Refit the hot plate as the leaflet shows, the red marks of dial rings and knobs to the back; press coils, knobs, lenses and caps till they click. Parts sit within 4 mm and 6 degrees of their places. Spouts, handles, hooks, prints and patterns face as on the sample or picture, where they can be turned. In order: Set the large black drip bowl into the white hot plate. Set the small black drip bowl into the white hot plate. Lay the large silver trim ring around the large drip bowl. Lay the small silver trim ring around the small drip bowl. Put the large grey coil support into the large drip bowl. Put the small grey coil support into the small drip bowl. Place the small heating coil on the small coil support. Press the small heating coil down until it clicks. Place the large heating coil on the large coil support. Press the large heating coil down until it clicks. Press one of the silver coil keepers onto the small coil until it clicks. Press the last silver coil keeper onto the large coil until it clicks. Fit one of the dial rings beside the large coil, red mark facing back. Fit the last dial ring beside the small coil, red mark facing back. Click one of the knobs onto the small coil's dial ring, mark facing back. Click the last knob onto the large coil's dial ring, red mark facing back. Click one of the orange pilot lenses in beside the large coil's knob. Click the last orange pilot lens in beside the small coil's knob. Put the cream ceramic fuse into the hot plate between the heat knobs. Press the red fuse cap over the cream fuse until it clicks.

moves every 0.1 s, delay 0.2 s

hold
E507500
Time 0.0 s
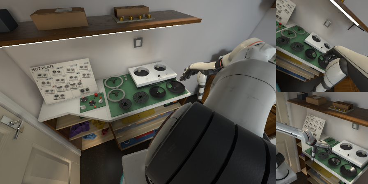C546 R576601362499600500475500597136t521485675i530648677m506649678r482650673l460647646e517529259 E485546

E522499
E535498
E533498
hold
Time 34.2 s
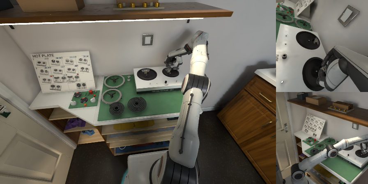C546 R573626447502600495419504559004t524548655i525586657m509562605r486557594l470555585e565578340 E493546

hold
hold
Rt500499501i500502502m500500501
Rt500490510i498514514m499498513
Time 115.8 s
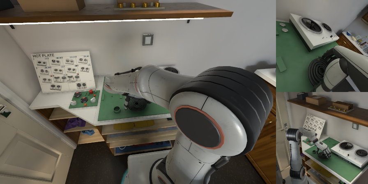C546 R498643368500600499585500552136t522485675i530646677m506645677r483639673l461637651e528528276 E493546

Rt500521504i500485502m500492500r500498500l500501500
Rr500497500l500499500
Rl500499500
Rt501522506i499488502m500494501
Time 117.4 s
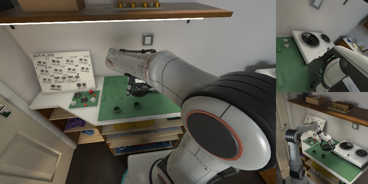C546 R502617382500600499580501561136t522487676i529645677m506645678r482637673l461638650e531528272 E493546

R516497550501490500500
R516497550502490500500
R516498550502490500500
R515498549502490500500
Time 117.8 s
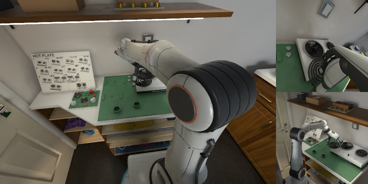C546 R509616404500600497569502572136t521486676i530644677m506645678r482638673l461638650e528529283 E493546

R515497549502490500500
R515497550502490500500
R515499547502491500500
R512505538502492500500
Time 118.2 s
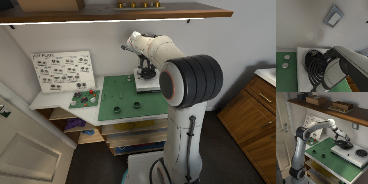C546 R515615425500600497557502582136t521486676i530644677m506645678r482638673l461638650e527533296 E493546

R508512527502494501500
R504514514
R502513505
R500507499t501521505
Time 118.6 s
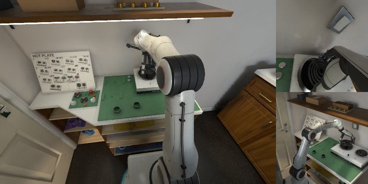C546 R520619440500600497548503588136t521487676i530644677m506645678r482638673l461638650e527539309 E493546

hold
R500499499
hold
hold
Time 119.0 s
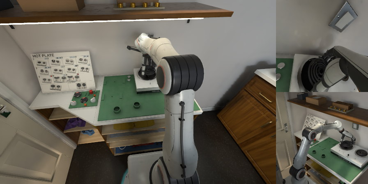C546 R520622441500600498548502588136t521486676i530644677m506645678r482638673l461638650e527540310 E493546

hold
hold
R500498499
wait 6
R500500500498500498500
R500502500497500496500
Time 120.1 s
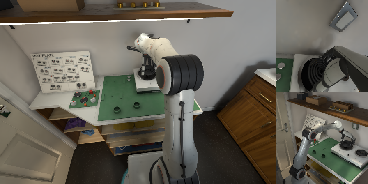C546 R520622441500600498548502588136t521486676i530644677m506645678r482638673l461638650e527540310 E493546

R500505500497500497500
R500506499
R501507499500500499500
R501507499
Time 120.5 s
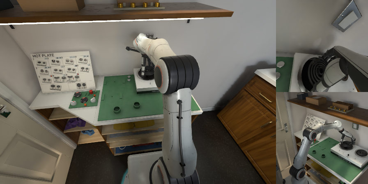C546 R520623441503600495548503588136t521486676i530644677m506645678r482638673l461638650e526541312 E493546

hold
R500500499
hold
hold
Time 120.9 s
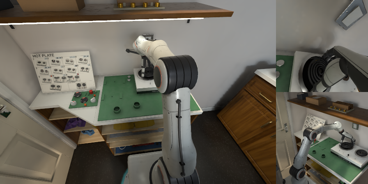C546 R520627441505600494548503588136t521486676i530644677m506645678r482638673l461638650e526542313 E493546

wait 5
Rt500511503i500493502m500497500r500499500
Rt500499500i500499500m500499500r500500501
Ri500501500m500501500r500501500l500501499
Rt500499500i500502500m500502500r500502500l500502499
Rt500498499i500501501m500503500r500504499l500505498
Rt500496498i500506498m500505499r500512499l500512494
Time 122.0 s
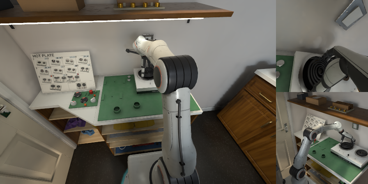C546 R520627441505600495548502588136t522485675i530645677m506645678r482638673l461638650e526542313 E493546

Rt500498499r500512499l500511494
Ri500503499
Rl500502499
Rl500499501
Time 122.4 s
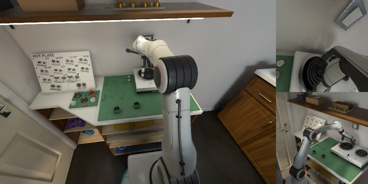C546 R520626441505600495548502588136t522482674i530647677m506650677r482649672l461649644e526542313 E493546

Ri500501499l500497502
hold
hold
hold
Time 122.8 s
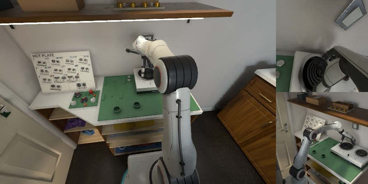C546 R520627441505600495548503588136t522482674i530651676m506651677r482651672l461650644e526542313 E493546

hold
hold
R501498499
hold
R500495499
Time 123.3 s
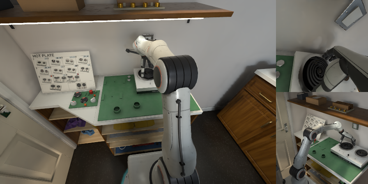C546 R520627441505600495548503588136t522482674i530651676m506651677r482651672l460648645e526542313 E493546

R500490498501500501500
R501489498502500502500
R502494497504500503500
R502498498504500503500
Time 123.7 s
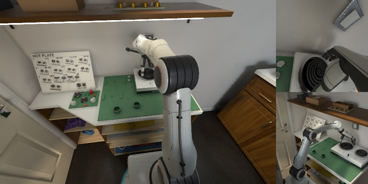C546 R520624441504600496548502588136t522482674i530651676m506651677r482652672l460648645e526541312 E493546

R501499498502500502500
R500499499501500501500
hold
Rt500505502i500496502m500495501r500494501l500495503
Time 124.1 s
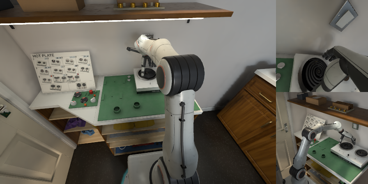C546 R520623441500600500548500588136t522482674i530651676m506651677r482652672l460648645e527539310 E493546

R501499499t500511502i500490502m500489501r500488501l500491505
Rt500511502i500489502m500489501l500491505
Rt500508501i500491501m500489501r500489500l500491504
Rt500507500i500491500m500489500r500490500l500496502
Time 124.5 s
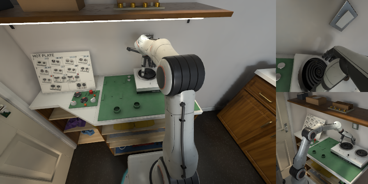C546 R520623441500600500548500588131t522490676i530643678m506643678r482642673l460642649e527539309 E493546

Ri500495500m500495500r500496500l500498501
Rt500505500i500496500m500496500r500496500
Rt499505500i500497500m500498500l500497501
Ri500498500m500498500l500497501
Rt500502500m500499500l500499500
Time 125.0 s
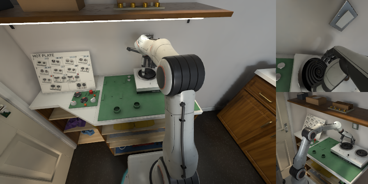C546 R520623441500600500548500588111t522500677i530633678m506632678r482632673l460636652e527539309 E493546

Rt500503500i500499500m500499500l500499500
Rt500508501i500496501m500497500
Rt500501500i500499500m500499500
Rt500498500
Rm500501500
hold
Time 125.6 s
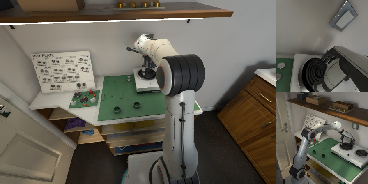C546 R520623441500600500548500588099t521508677i530628679m506629678r482631673l460632653e527539309 E493546

hold
R501501499
R501503499
R501503499
hold
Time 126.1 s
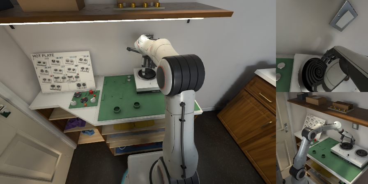C546 R520623441500600500548500588104t521504677i530630678m506629678r482631673l460632653e527539309 E493546

hold
hold
R500500499
R500503499
R500506499
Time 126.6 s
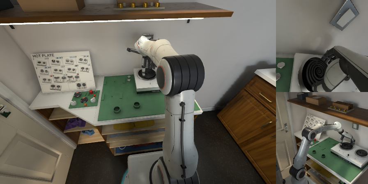C546 R520625441500600500548500588104t521504677i530630678m506629678r482631673l460632653e527539309 E493546

R501507499
R501510499
R500512498
R500514498m500502501
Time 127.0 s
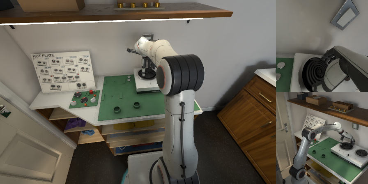C546 R520625441500600501548499588105t521503677i530630678m506629678r482631673l460632653e527539310 E493546

Rt501501500
Rm500503501
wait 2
R500515498m500504501
R500517498t502502500
R500520498m500504502
R501520498m500504502
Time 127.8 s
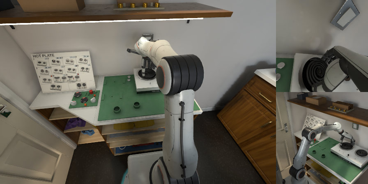C546 R520625442500600501548499588105t521502676i530630678m505628677r482631673l460632653e527540311 E493546

R501521498t502502501
R500522498m500505502
R500523498t502503501
hold
Rm501506502
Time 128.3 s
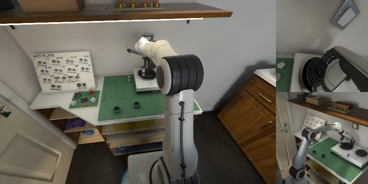C546 R520626442500600501548499588105t521502676i530630678m505628677r482631673l460632653e527540311 E493546

Rt503503501
hold
R500503500500500500500m501507502
R500508499499500500500t503503501
R501508498t500501500
R501502496499500500500t499499500
R501498498t498500500i500499500m500501500
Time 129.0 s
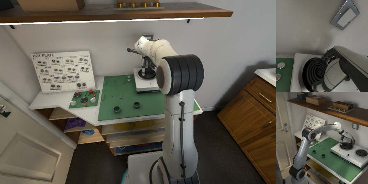C546 R520625442500600501548500588104t523505677i530630678m506631679r482631673l460632653e527540310 E493546

R501493499t499504500i500497500m499497499
R501490499t499510500i500494500m499495499
R501490498t500513500i500493500m500495499
R501494498t499494499i500503500m500499500l501497501
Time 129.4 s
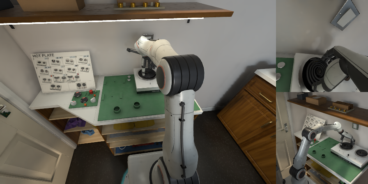C546 R520624441500600500548500588103t522506677i530629678m506632678r482631673l460632653e527539309 E493546

R500497499m500501500
Rl501498501
Rt500496500
R501499499
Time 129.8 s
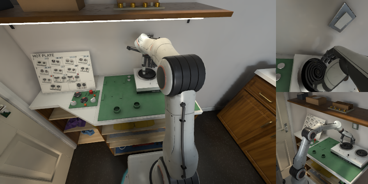C546 R520622441500600500548500588100t521507677i530628678m506629678r482631673l461630653e527539309 E493546

Ri500501500m500499500
Rt500495501i498506501m500483498r500490499l500498501
Rt500489500i495511500m500454476r500455486l502475503
Rt501487500i494510500m502438444r502431453l508437486
Rt501489499i494511498m503456437r504443430l510429449
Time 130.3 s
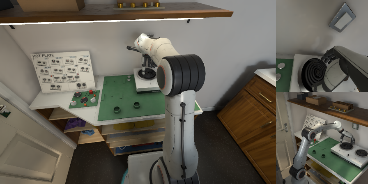C546 R520622441500600500548500588105t521502677i529632678m506625677r482628673l461629654e527539309 E493546

Rt501492498i497507498m502482457l504459433
Rt500496499r501496475l501490453
Ri500503499m500499494r500500495l499503479
Rr500501493l501501493
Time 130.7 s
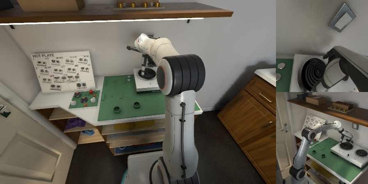C546 R520622441500600500548500588096t522487676i522646677m508563611r486556605l470552607e527539309 E493546

Rt500499500r500500497l501500497
Rr500500497l501500498
R500495499r500501498
R500488498500499500500r500501498
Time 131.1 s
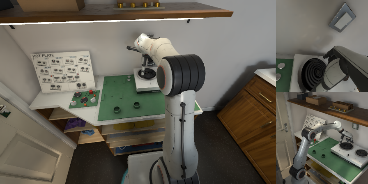C546 R520622441500600500548500588099t521485675i522648676m508562606r486557596l470555586e527539309 E493546

R496485495500495498500t500507502i500495502
R490488489499490495500t500513502i500489502
R484493485498486494500t500514501
R482495483498483493500i500490500
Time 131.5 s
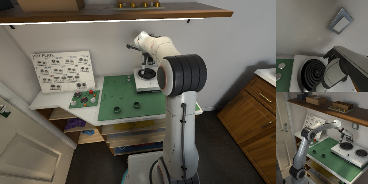C546 R519618440501600500547500588100t522484675i522648676m508562605r486557595l470555584e527538307 E493546

R482498483499483493500t500505500i499489500
R482498483499483493500i499489500
R482498486499483493500t500502498i500489500
R482498490499483493500t500508500i500490500
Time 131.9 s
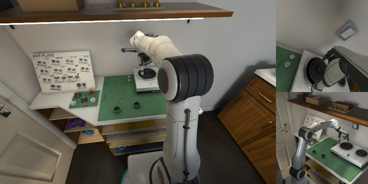C546 R512616434512599499523498597074t522501679i522632678m508562605r486557595l470555584e526535301 E493546

R480498493499483494500t500511500i500489500
R479498496500483493500t500511500i500489494
R479498500501483493500t499509499i500489487
R478498504501483494500t500509499i502488479
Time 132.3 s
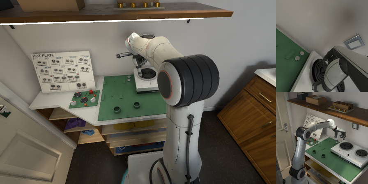C546 R504615429523597503497498600061t522507677i521618678m508562605r486557594l470555584e526534297 E493546

R478498508501483494500t500509495i502490485
R478499511502483494500t500510488i501497492
R478502513503483494500t501510483i501497499
R477509514503483494500i500497500
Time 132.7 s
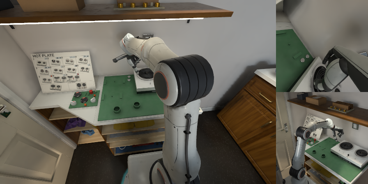C546 R496615431531594510474499596042t521518676i523602660m508562605r486557594l470555584e523535299 E493546

R479519513503485495500t501508490
R484529510502488496500t501504495
R490536507502491498500
R496539503502495500500t500501499
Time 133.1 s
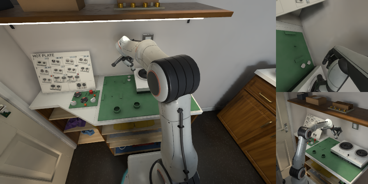C546 R485619439538590523448500585027t523531658i524597657m508562605r486557594l470555584e520537304 E493546

R499540500t500502500
R501538499t500503500
R501531499t501502500
R501522499
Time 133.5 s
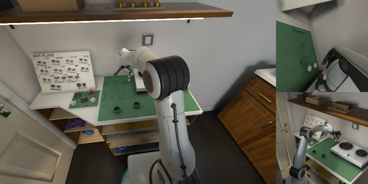C546 R482635441538588527441501580023t523535655i524597657m508562605r486557594l470555584e518541309 E493546

R501512499
R501504499
hold
hold
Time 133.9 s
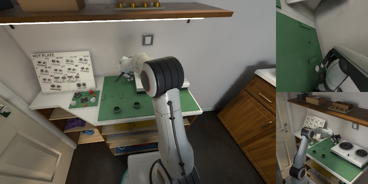C546 R482646441538588528441500581022t524536655i524597657m508562605r486557594l470555584e517543312 E493546

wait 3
R501504500
R501508500500499499500
R501510500
R501508500500500500500
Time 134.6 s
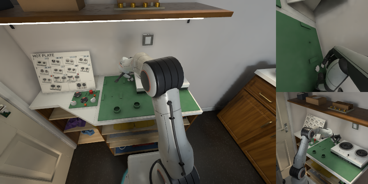C546 R482647441537588528441500581022t524536655i524597657m508562605r486557594l470555584e516543313 E493546

R501504499
hold
R501499499
Rt500502500i500497500
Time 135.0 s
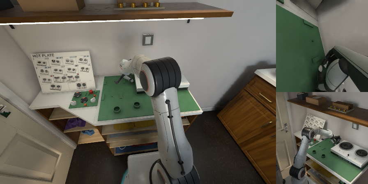C546 R482650441538588528440501580022t524536655i524597657m508562605r486557594l470555584e516544314 E493546

Rt501504500i501494500
Rt500504500
Rt500503500i501494500
Rt500502500i501494500
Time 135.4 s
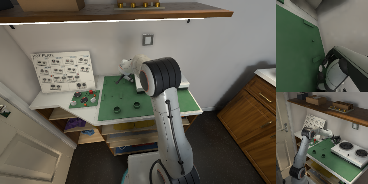C546 R482651441538588528440501580017t524539655i524593657m508562605r486557594l470555584e516544314 E493546

Rt500502500i500494500
Rt500503500i500494500
Rt500503500i500494500
Rt500504500i501494499
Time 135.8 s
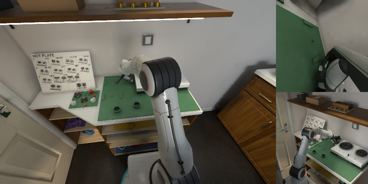C546 R482651441538588528440501580011t524542655i525587657m508562605r486557594l470555584e516544314 E493546

Rt500501499i500497498r500500499
Rt501505497i501494496m500500497r500500496l500501498
Rt501509496i502491495m500500495l501500496
Rt501511495i502490495r500500496l501501496
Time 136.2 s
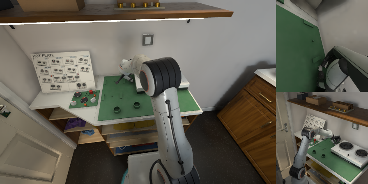C546 R482650441538588528440501580008t524543656i525584658m508561605r486557594l470555584e516544314 E493546

Rt501512495i502489495m500500495r500500496l501501496
Rm500500496r500500496l501501496
Rm500500496r500501496l500501497
Rm500500496r500501496l500501497
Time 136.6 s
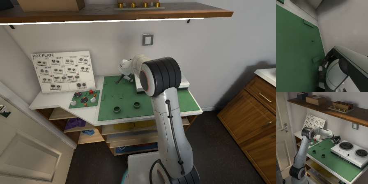C546 R482651441538588528440501580008t524543655i525584657m509562599r486557589l470556580e516544314 E493546

R501498499m500500496r500501496l500501497
R501492499m501500496r500501496l500501497
R501484499m500501496r499501497l500501497
R502472500
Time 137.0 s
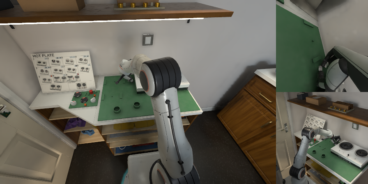C546 R482650441538588528440501580008t524543655i525584657m509562593r486558583l470558575e516544314 E493546

R504464500m500502498r499502498l500501499
R509460500
R513460500499499500500
R520461501499498500500t501513495i502488494r500502499
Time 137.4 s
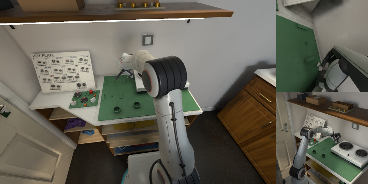C546 R483638441538588528440500580009t524543655i525584657m509563590r486559580l469559573e518542311 E493546

R527464501500497500500
R537471502500496500500
R545477503500496500500
R550485504500495500500
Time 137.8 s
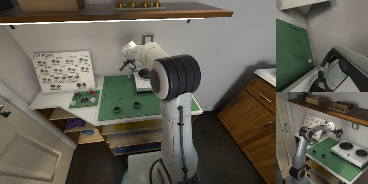C546 R490624442537588529438501578009t524543655i525584657m509564589r486561580l469560572e522538305 E493546

R552492504500495500500
R554497504500495500500
R553499504500494500500
R553500503499494500500
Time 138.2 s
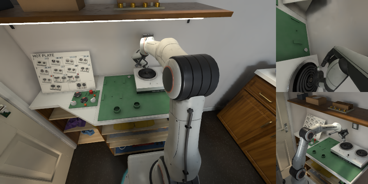C546 R513617444534588532431500573009t524543655i525584657m509564589r486561580l469560572e530535302 E493546

R553500503499495500500
R553500504500495499500
R553501504500494499500
R552501503500494500500
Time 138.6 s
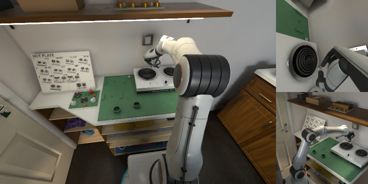C546 R536617446531589535425500566009t524543655i525584657m509564589r486561580l469560572e537536304 E493546

R552500503500495500500
R552500504500495499500
R549502504500495500500
R540508502500496500500
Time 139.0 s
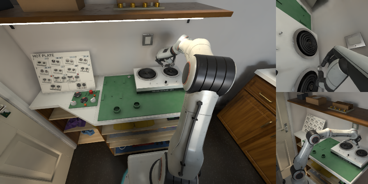C546 R558617448528588538420500560009t524543655i525584657m509564589r486561580l469560572e544539308 E493546

R529514501
R515516501500499499500
R505513500
R500506499
